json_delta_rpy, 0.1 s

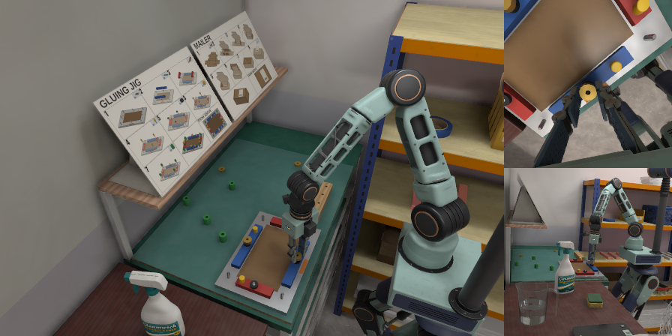R 385 102 83, 1 -1 -100, -44 -90 0, 27. Base. Camera 186 829 1010, 34 -71 -62, -91 -41 -3

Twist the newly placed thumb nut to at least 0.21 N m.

{"arm": {"rotation": {"roll": 0.1, "pitch": 0.0, "yaw": -12.6}, "grip": 0.00}}
